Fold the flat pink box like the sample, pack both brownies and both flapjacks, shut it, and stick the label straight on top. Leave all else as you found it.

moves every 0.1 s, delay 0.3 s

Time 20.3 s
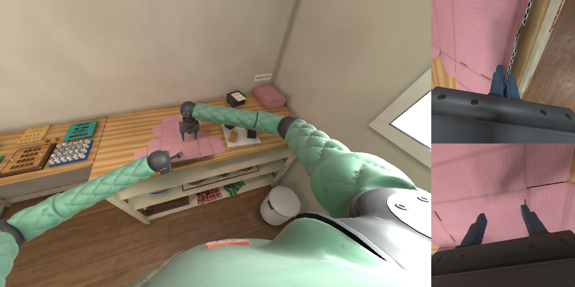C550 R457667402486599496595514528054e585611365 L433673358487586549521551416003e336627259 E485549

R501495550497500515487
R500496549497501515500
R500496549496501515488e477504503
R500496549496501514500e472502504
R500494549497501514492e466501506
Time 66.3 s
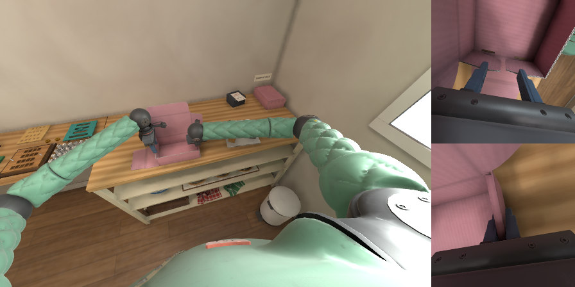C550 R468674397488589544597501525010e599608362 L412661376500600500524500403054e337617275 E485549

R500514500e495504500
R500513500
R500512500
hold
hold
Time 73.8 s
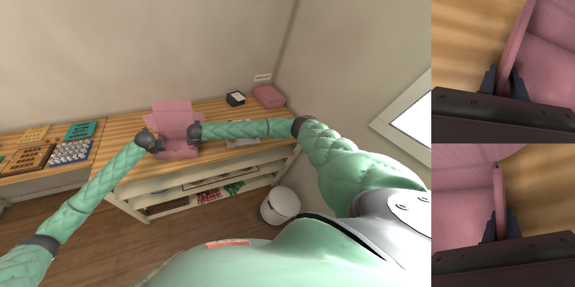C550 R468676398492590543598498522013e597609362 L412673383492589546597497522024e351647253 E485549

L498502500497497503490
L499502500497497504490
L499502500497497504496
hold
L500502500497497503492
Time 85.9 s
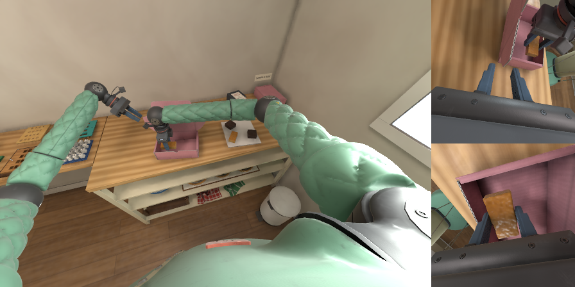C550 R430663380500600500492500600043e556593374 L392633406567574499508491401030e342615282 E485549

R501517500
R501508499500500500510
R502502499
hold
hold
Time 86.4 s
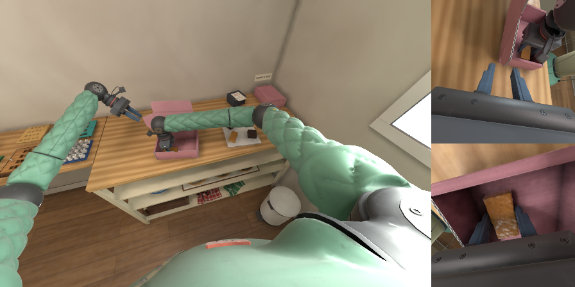C550 R430676380500600500491500600043e555600372 L392633406567574499508491401030e342615282 E485549

hold
hold
R500483499
R500467498500501500500e496486505
R500456499e496480507
R504457499e499482506
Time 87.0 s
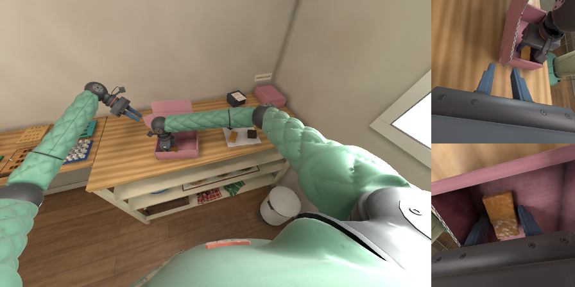C550 R430676380500600500491500600053e555601372 L392633406567574499508491401030e342615282 E485549

R516461501500503500500e511485505
R531470504500507500505e525489503
R547482506499511500500e540496499
R558492507500513500508e550500495
R565498508500515500500e556501492
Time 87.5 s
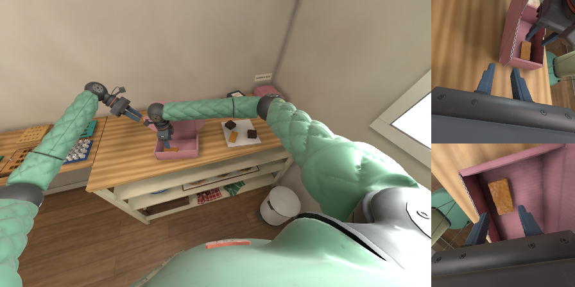C550 R434655381500600501496499600053e559591375 L392633406567574499508491401030e343615282 E485549

R564499508500515500503e554499490
R563499508499515500500
R562498508499517500500
R561499511500521499500
R557500513500525499503
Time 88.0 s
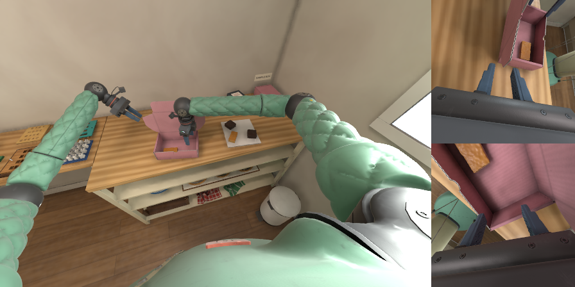C550 R461653385500600501518499598065e587588372 L392633406567574499508491401030e342615282 E485549

R548501513500527500500e533499485
R541501514500528500500e528498487
R533500514500528500500
R529501513500528500500
R528501513500528500500
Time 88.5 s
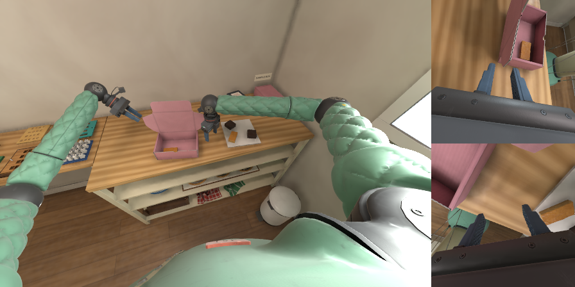C550 R493653392500600500560500580068e614588363 L391633406567574499508491401030e341616282 E485549

R526500513500528500500
R526500513500528500500
R526501512500529500500e510501493
R526501513500529500500e510500493
R525501513501528500500e508501494
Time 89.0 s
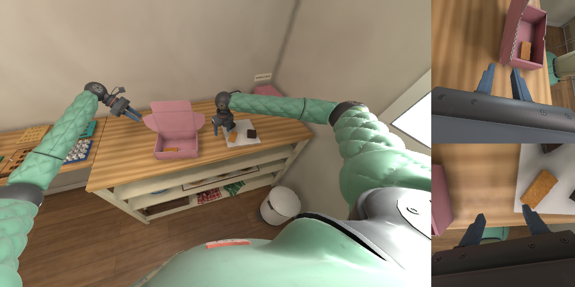C550 R509654400500600500592500538068e626588356 L391633406567574499508491401030e341615282 E485549

R526501513501527500500
R524502512500526500500
R520510510500522500500
R512518506500515500500
R506514502
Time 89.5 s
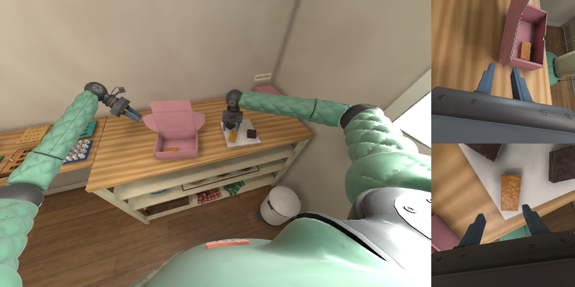C550 R522655407500600500599500486068e635587350 L391633406567574499508491401030e341616282 E485549

R502505500500502499500
hold
hold
hold
hold
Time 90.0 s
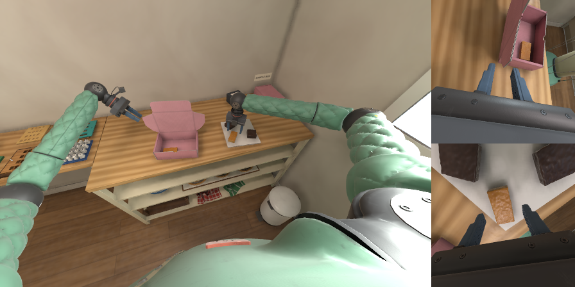C550 R527661410500600500595500468068e637590348 L391633406567574499508491401030e341615282 E485549

R498511499500500501495
R497524499500499501500
R498531499e488513504
R499527499
R500514499
R500504498
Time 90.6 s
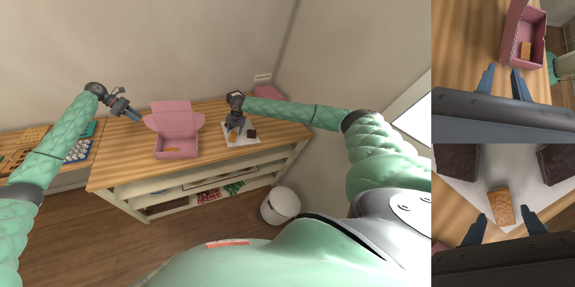C550 R527666410500600500595500468063e636592348 L391632406567574499508491401030e341615282 E485549

hold
R500498498501500500479
hold
hold
hold
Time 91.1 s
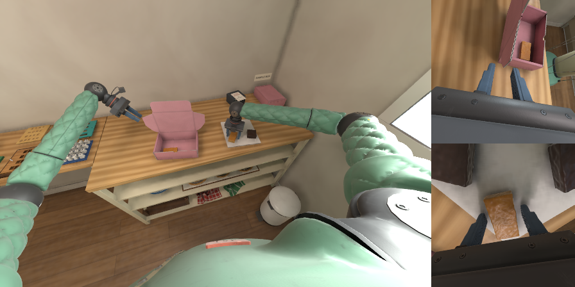C550 R526674410500600500595500469063e635594347 L391633406567574499508491401030e341616282 E485549

hold
hold
R500482500
R499464499
R495453497500495500500
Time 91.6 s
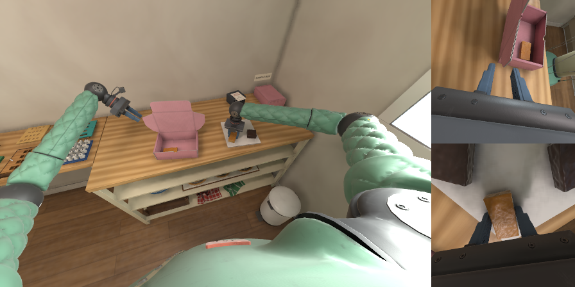C550 R526674410500600501595501469043e635594347 L391633406567574499508491401030e341616282 E485549

R490454493499489499500
R482466489499481499500e486490514
R475479486500474500500e483493515
R473490485500470500500
R473496484500470500500
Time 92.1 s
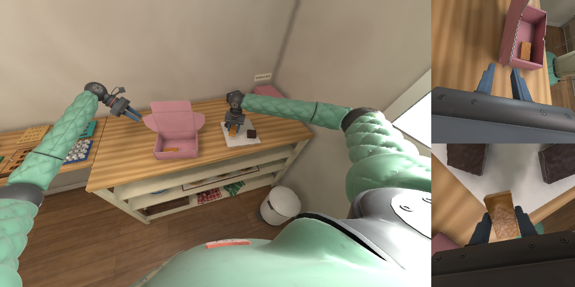C550 R525660409500600500596500474043e636589349 L391633406567574499508491401030e341616282 E485549

R473498484500470500500
R474499484500470500500
R474499484500470500500
R473498484500469500500e476501514
R471498484500470500500e474500515
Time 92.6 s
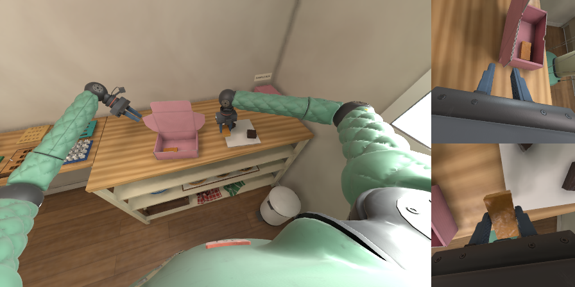C550 R511652401500600500596500529043e628587355 L391633406567574499508491401030e342616282 E485549

R470499485500471500500e472502515
R466500484500470500500e468504516
R463499484500471500500e465504516
R456499484500470500500e458504518
R451501485500470500500e452505518
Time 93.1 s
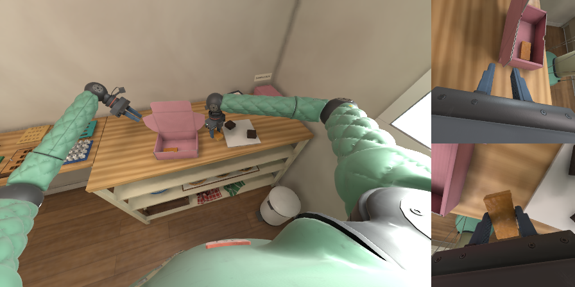C550 R496653393500600500566500575043e618587361 L391633406567574499508491401030e342616282 E485549

R444502486500472500500e444506518
R439502486500474501500e438505517
R447505488500479500500
R461507492500484500500
R480505495500492501500
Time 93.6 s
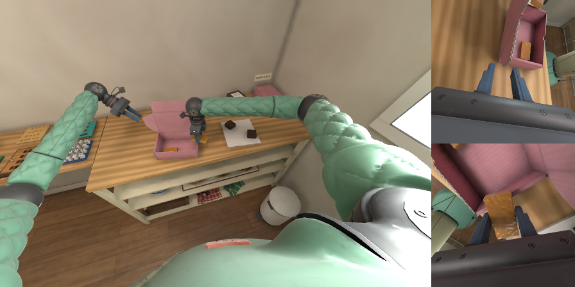C550 R471654386500600500516500599043e596589370 L391633406567574499508491401030e342616282 E485549

hold
R503498499500500501500
hold
R501500500
R500511500
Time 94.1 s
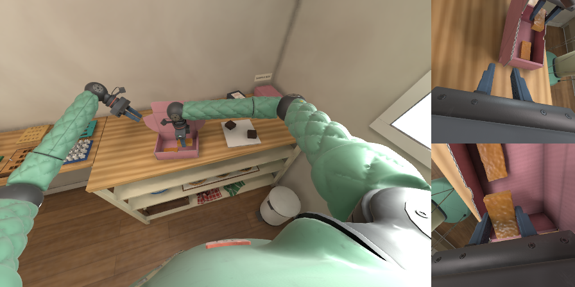C550 R454657382500600500492500600043e580591373 L392633406567574499508491401030e343616282 E485549

R501522500
R503528499500499500500
R503528499
R502526499
R502523500501500500500e493510498
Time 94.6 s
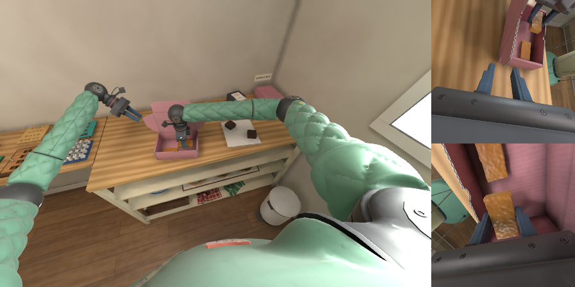C550 R454662382500600500492500600043e579593373 L392633406567574499508491401030e342616282 E485549

R502517499
R501509499500500500509
hold
hold
hold
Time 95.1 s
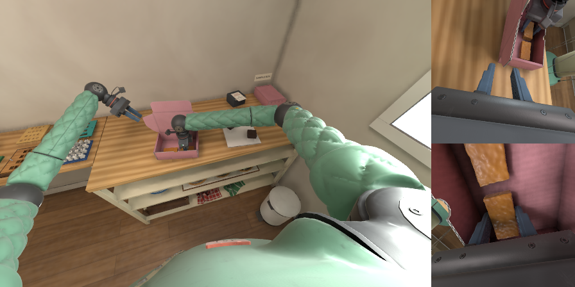C550 R454675382500600500491500600043e579598371 L392633406567574499508491401030e342616282 E485549

hold
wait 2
R501483499
R501467499
R501458499
R503457499500501500506
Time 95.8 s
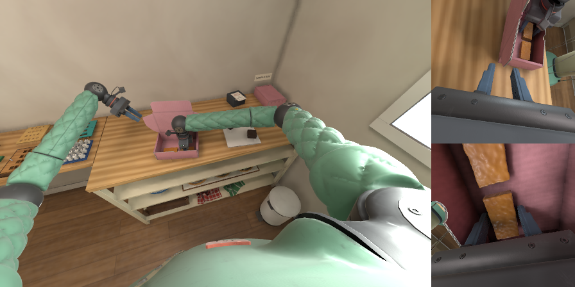C550 R454676382500600500491500600052e579599371 L392633406567574499508491401030e342615282 E485549

R516461503501505501500e513482503
R531470505501510501517
R547482508502515502500
R559492510502519502509
R563498512502521502500
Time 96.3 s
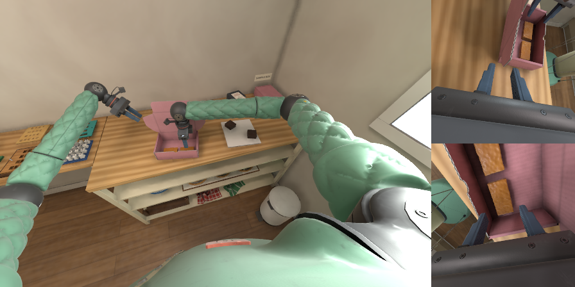C550 R457657383500600501494499600058e583590373 L392633406567574499508491401030e342616282 E485549

R562499513502522502505e553498479
R561500515503524503500e551496477
R559500517503526503500e548496476
R557500518503528503500e544497475
R553501517503528503500e536497477
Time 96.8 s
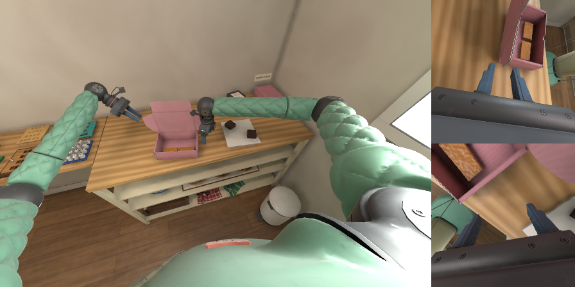C550 R489653390496600506533496594083e611587364 L391633406567574499508491401030e341616282 E485549

R552501519503529503500
R549501518503528503500
R550501518503528503500
R550501518504528503500
R549501518504528503500
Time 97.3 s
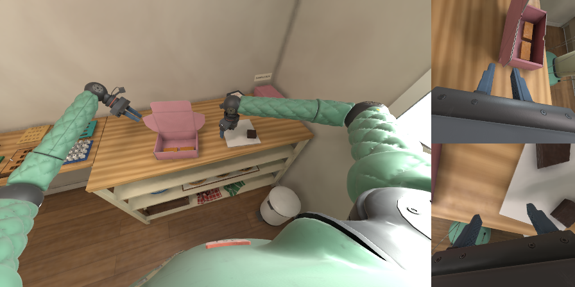C550 R517654400495599514576495565083e636584350 L391633406567574499508491401030e341616282 E485549

R550500518504529503500e520494482
R550500518503528503500e518494483
R548502517503527503500e513497486
R536511513502521502500e507500492
R522517508502513501500e500506498
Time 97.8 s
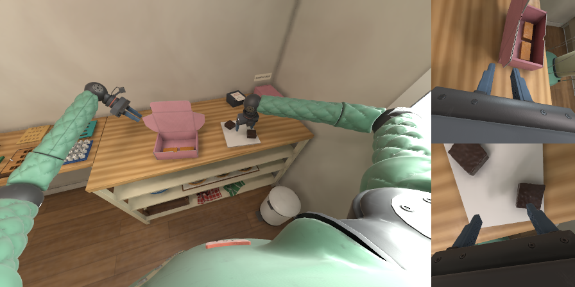C550 R544655410499598521598497517083e652581337 L391633406567574499508491401030e341616282 E485549

R510513503501506500500
hold
hold
hold
hold
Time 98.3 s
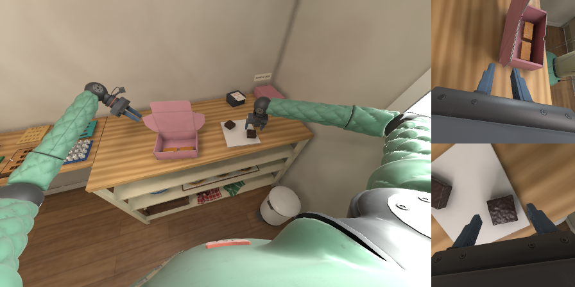C550 R558661416502597524599500490083e658580330 L391633406567574499508491401030e341616282 E485549

hold
R498498499
hold
hold
hold
R499511499501499500494
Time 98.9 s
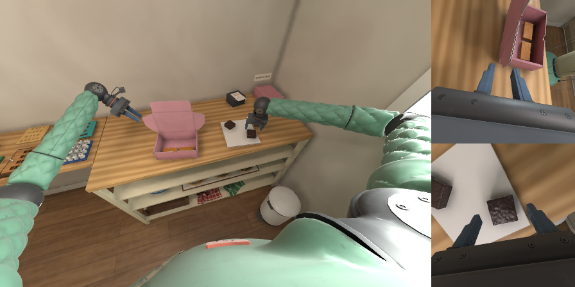C550 R558661416502597524599500490083e658581330 L391633406567574499508491401030e341616283 E485549

R498524500
R498529499500499500500
R499526499
R500514499
R499504498
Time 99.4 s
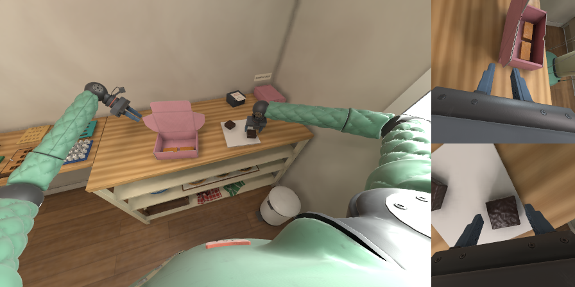C550 R557668416502597524600500491077e657583331 L391633406567574499508491401030e341616283 E485549

hold
R500498498500500500477
hold
hold
hold
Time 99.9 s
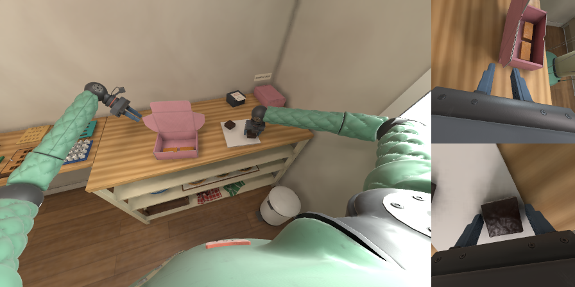C550 R557674416502597524600500491077e656586331 L391633406567574499508491401030e341616282 E485549

R499498499
hold
R499498499
hold
hold
R499481499
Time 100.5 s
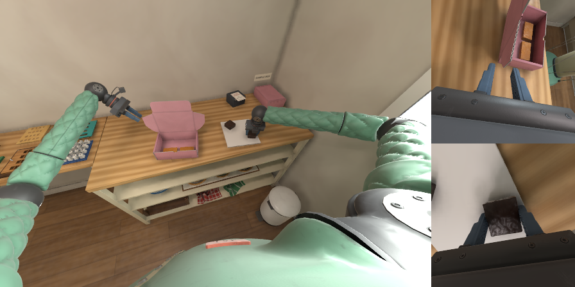C550 R557674416502597524600500491055e656586331 L391633406567574499508491401030e341616282 E485549

R498464499e500490504
R494453497500499500500e499486506
R486454494e495491509
R467466488500497500500e485501517
R449481483500494500500e474509526
R438491479500493499500e465515532
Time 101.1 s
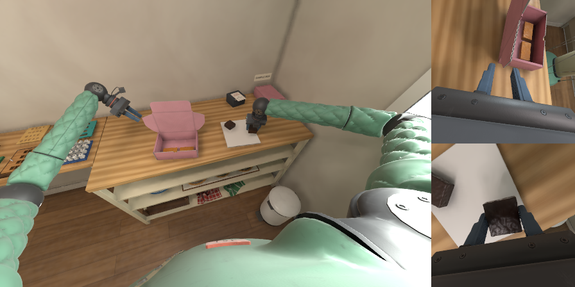C550 R556659416502597524600500492055e657581331 L391633406567574499508491401030e341616282 E485549

R436496478500493499500e462517532
R439499473500494500500e462518529
R441499468500495501500e462519526
R446498461500496500500e463518524
R450498456500498500500e463516522
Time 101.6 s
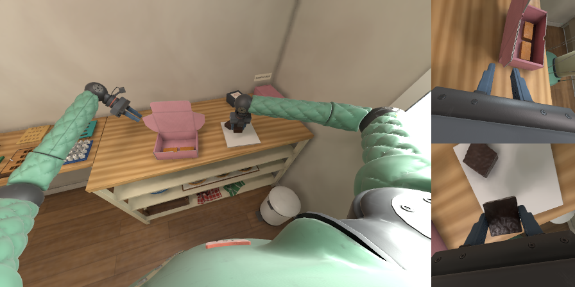C550 R528652406500597524600500503055e646584342 L391633406567574499508491401030e341616282 E485549

R446499460500499500500
R443500471
R439500487
R435500501e436515527
R436500511500499501500e435508525
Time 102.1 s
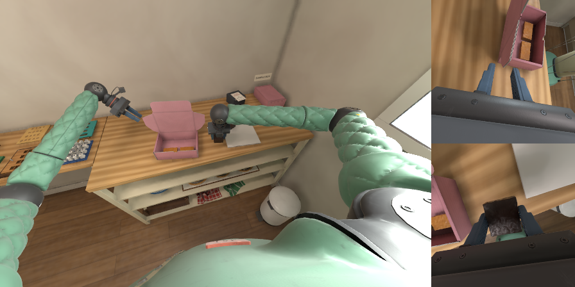C550 R499652387498597524600500507055e627593354 L391633406567574499508491401030e341616283 E485549

R436500514e433509521
R436499514e432508518
R437499514e432504515
R438499514
R438500515
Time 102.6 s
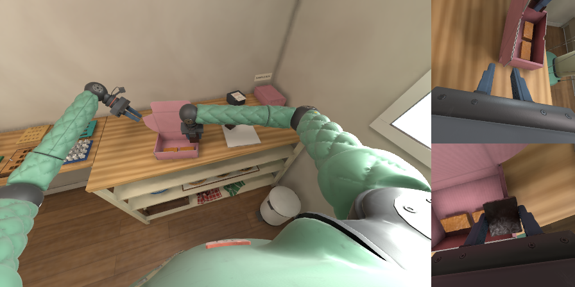C550 R464653389498597524600500508055e595600366 L391633406567574499508491401030e342615282 E485549

R448504513
R460506510
R479504505
Re488500500
hold
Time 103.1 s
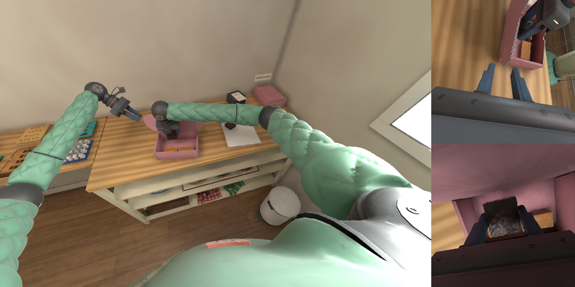C550 R433655396498597524600500508055e563602371 L392633406567574499508491401030e343615282 E485549

hold
hold
hold
R501499500
R502499500
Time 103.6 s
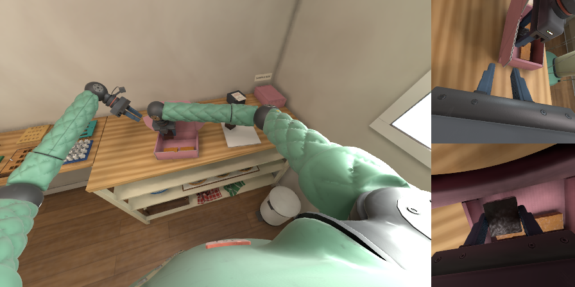C550 R429656397498597524600500508055e557602371 L392633406567574499508491401030e342616282 E485549

hold
hold
hold
hold
R501510499
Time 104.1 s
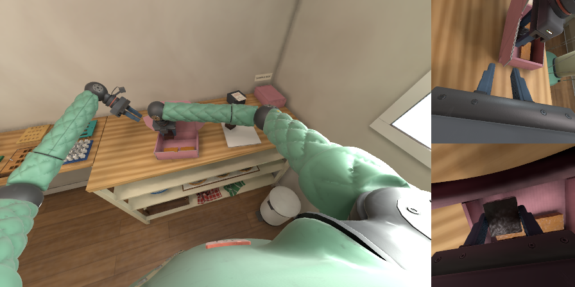C550 R430656397498597524600500508055e557602371 L392633406567574499508491401030e343616282 E485549

R502522499500500499500
R502529499
R501528500e493512495
R501527499
R501523499
R501516499
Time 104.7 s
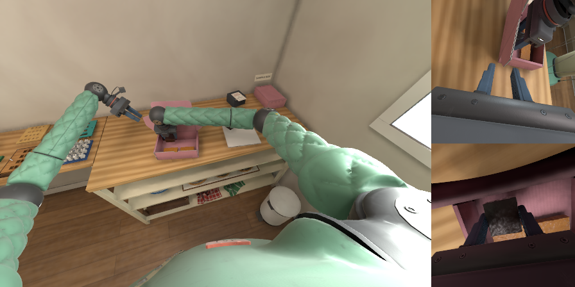C550 R430664397499597524600499508055e556606370 L392633406567574499508491401030e342616282 E485549

R501508499501500501513
R501503499
R501500499500500500500
hold
hold
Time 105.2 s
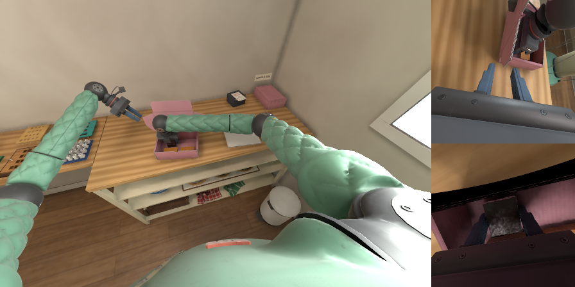C550 R429675397498597524600500508060e556610367 L392633406567574499508491401030e342615282 E485549

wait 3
R502498499
hold
R502498499
hold
hold
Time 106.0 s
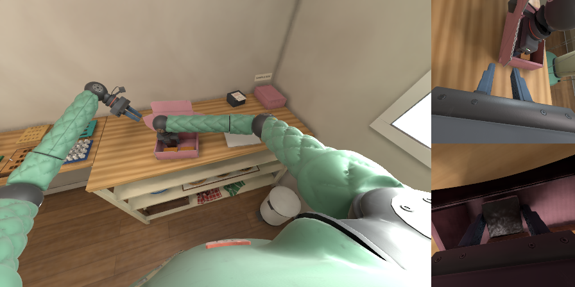C550 R429676397498597524600500508068e556611367 L392633406567574499508491401030e342615282 E485549

R501483499
R501467499e496486506
R501457500e496481508
R503457499500500500503e498481508
R515462497500499500500
R531470496500498500505
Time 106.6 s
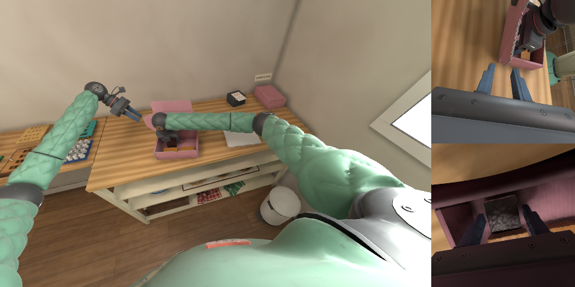C550 R430670397498597524600500508068e557608369 L392633406567574499508491401030e343615282 E485549

R549482495500497500500
R558493494499496500503
R564498494499495500500e558497492
R563499493500495500503e558494490
R563499493500495500500e558493487
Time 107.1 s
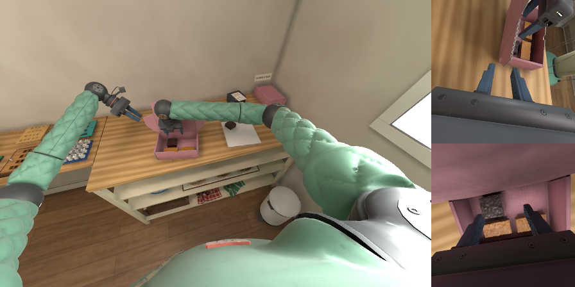C550 R442653396497597525599500511073e570600371 L392633406567574499508491401030e343616282 E485549

R563499494500495499503e558493484
R563498498500495500500e557491481
R563499503499494500500e555488479
R558500515499491500500e548486480
R554501528500488500500
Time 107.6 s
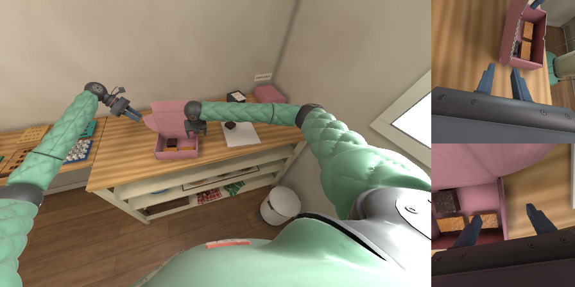C550 R474652393495597524598500520082e602597365 L391633406567574499508491401030e342615282 E485549

R544502539500486500500
R537502547500484499503
R534501551500483499500
R533501552500484500500e504491500
R532501551500484500500e501492502
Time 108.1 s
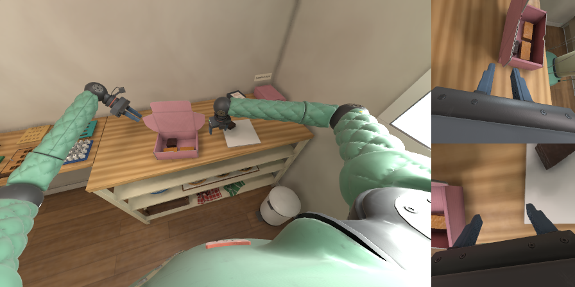C550 R503653405490597522592500538082e628589354 L391633406567574499508491401030e341616282 E485549

R531502549501484500500e498495503
R523510535501489500500
R514517521501493500500
R506514508
R501504501
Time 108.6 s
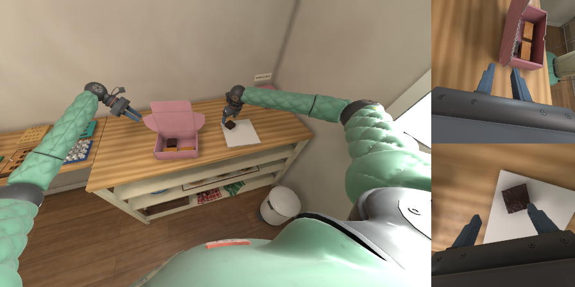C550 R520655432485597518577500564085e634584352 L391633406567574499508491401030e341616282 E485549

hold
hold
hold
hold
R499499499
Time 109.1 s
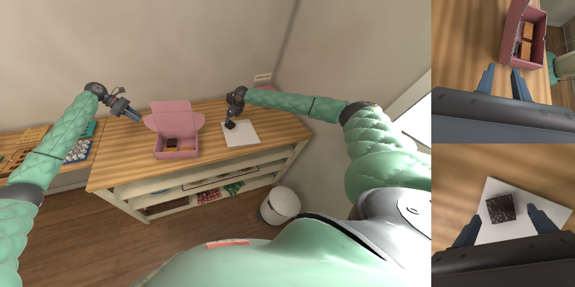C550 R524661438483597518572500569085e633585352 L391633406567574499508491401030e341616282 E485549

R498499499
hold
hold
hold
R499511498500500500493
R497524499
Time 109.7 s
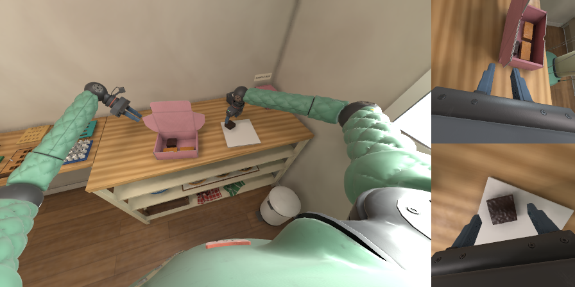C550 R524661438483597518573500569085e633585352 L391633406567574499508491401030e341616282 E485549

R498530499
R499525499
R500516498
hold
hold
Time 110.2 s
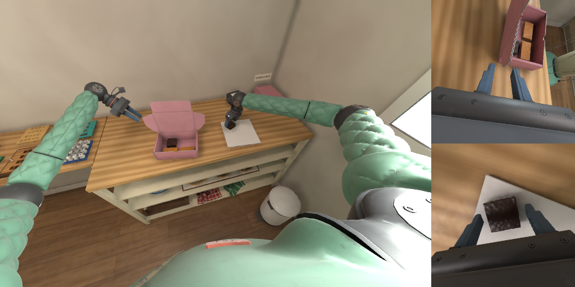C550 R523671438483597517573500569078e631589352 L391633406567574499508491401030e341616282 E485549

R500497499500500500477
R500498499
hold
hold
hold
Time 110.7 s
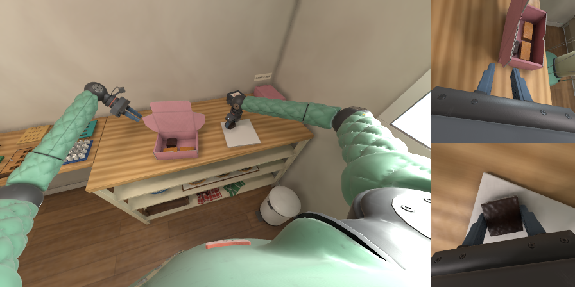C550 R523673438483597518573500569059e630591352 L391633406567574499508491401030e341616282 E485549

hold
R500482499e495493506
R500465498500501500500
R500453495500503500500
R500455485500506500500
R499465467500514500500
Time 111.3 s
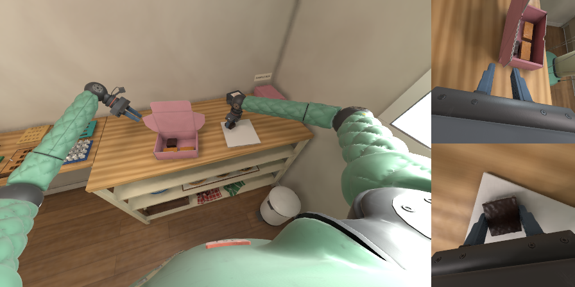C550 R523672438483597517573500569055e631590352 L391633406567574499508491401030e341616282 E485549

R499480449500523500500
R498491439500527500500e511501491
R496497436500527500500
R488500436499523500500
R480500439499519500500
